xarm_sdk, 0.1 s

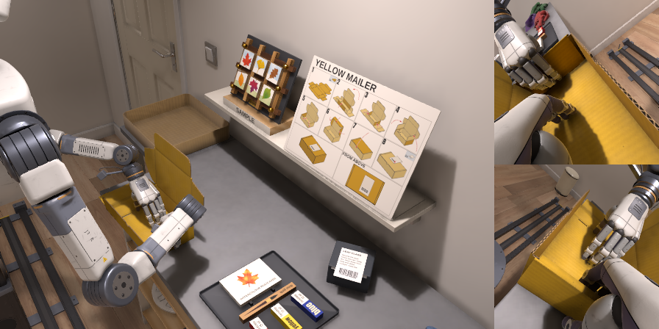R 395 -133 848, 1 0 -100, -3 100 0, 22, tips 15 28 124, 21 65 125, 4 66 125, -13 66 122, -27 68 109. L 389 43 835, 1 -2 -100, -2 100 -2, 96, tips 16 9 123, 21 -106 124, 4 -106 125, -13 -107 121, -28 -105 102. Base. Camera -53 -1118 1899, 49 65 -58, 79 -61 -1
right.set_servo_cartesian([394.7, -132.7, 848.3, 180.0, 0.4, -178.3])
right.set_gripper_position(197)
right.move_thumb(14.7, 28.3, 123.8)
right.move_index(20.9, 65.4, 125.3)
right.move_middle(3.5, 65.7, 125.2)
right.move_ring(-12.7, 65.9, 121.6)
right.move_little(-27.1, 67.9, 109.5)
left.set_servo_cartesian([389.1, 43.3, 835.3, -178.7, 0.4, -178.6])
left.set_gripper_position(850)
left.move_thumb(16.5, 9.4, 122.7)
left.move_index(21.2, -105.8, 124.2)
left.move_middle(4.1, -106.3, 125.1)
left.move_ring(-12.7, -107.1, 121.5)
left.move_little(-28.2, -104.6, 102.1)
base.move(0.0, 0.0, 0.0)

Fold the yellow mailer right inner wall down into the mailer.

right.set_servo_cartesian([395.5, -133.3, 858.3, 180.0, 0.2, -178.3])
right.set_gripper_position(201)
right.move_thumb(14.7, 28.4, 123.8)
right.move_index(20.9, 65.5, 125.2)
right.move_middle(3.6, 65.9, 125.2)
right.move_ring(-12.6, 66.0, 121.6)
right.move_little(-27.2, 68.1, 109.5)
left.set_servo_cartesian([387.5, 46.2, 826.9, -179.8, -0.2, -178.5])
left.move_thumb(18.7, 7.0, 123.3)
left.move_index(21.2, -105.8, 124.4)
left.move_middle(3.3, -101.5, 127.2)
left.move_ring(-12.5, -107.8, 120.9)
left.move_little(-28.3, -104.5, 101.6)
